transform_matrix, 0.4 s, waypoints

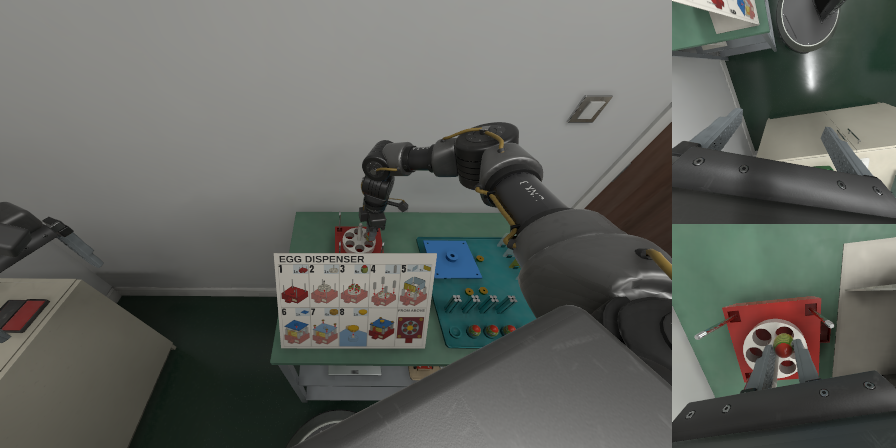R 588 -347 147, 0 0 -100, -97 26 0, 27. L 430 280 461, 0 0 -100, -71 71 0, 110. Base. Camera 124 -30 777, 63 -26 -73, -38 -93 0
right matrix: -0.256 -0.967 0.001 0.588 -0.967 0.256 -0.003 -0.347 0.003 -0.002 -1.000 0.147; gripper: 0.027
left matrix: -0.706 -0.708 -0.002 0.430 -0.708 0.706 0.002 0.280 0.000 0.003 -1.000 0.461; gripper: 0.110
base: 0.000 0.000 0.000

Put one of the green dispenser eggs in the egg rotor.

right matrix: -0.256 -0.967 0.001 0.589 -0.967 0.256 -0.003 -0.347 0.003 -0.001 -1.000 0.125; gripper: 0.022
left matrix: -0.707 -0.708 -0.002 0.430 -0.708 0.707 0.002 0.280 0.000 0.003 -1.000 0.461
